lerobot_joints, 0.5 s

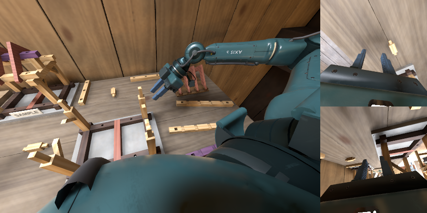R joints 120 75 -122 123 -62 46 140, 407 -191 129, 22 64 -73, -96 28 -4, 35. L joints 77 70 -65 102 -91 103 61, 432 380 121, 0 0 -100, 50 -87 0, 44. Torso joints 283. Base. Head -30 48. Camera 97 -39 429, 58 -33 -74, -50 -87 0
{"right_j1.pos": 119.7, "right_j2.pos": 74.9, "right_j3.pos": -122.4, "right_j4.pos": 123.1, "right_j5.pos": -61.7, "right_j6.pos": 45.7, "right_j7.pos": 139.9, "right_grip.pos": 32, "left_j1.pos": 77.4, "left_j2.pos": 70.2, "left_j3.pos": -65.1, "left_j4.pos": 102.3, "left_j5.pos": -91.3, "left_j6.pos": 103.4, "left_j7.pos": 61.1, "left_grip.pos": 40, "t1.pos": 282.6, "forward.pos": 0.0, "left.pos": 0.0, "turn_left.pos": 0.0, "pan.pos": -29.9, "tilt.pos": 48.0}

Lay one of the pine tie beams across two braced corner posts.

{"right_j1.pos": 115.8, "right_j2.pos": 60.5, "right_j3.pos": -120.1, "right_j4.pos": 99.4, "right_j5.pos": -62.6, "right_j6.pos": 52.4, "right_j7.pos": 133.7, "right_grip.pos": 32, "left_j1.pos": 77.4, "left_j2.pos": 70.1, "left_j3.pos": -65.2, "left_j4.pos": 102.3, "left_j5.pos": -91.3, "left_j6.pos": 103.4, "left_j7.pos": 61.1, "left_grip.pos": 40, "t1.pos": 282.6, "forward.pos": 0.0, "left.pos": 0.0, "turn_left.pos": 0.0, "pan.pos": -29.9, "tilt.pos": 48.0}
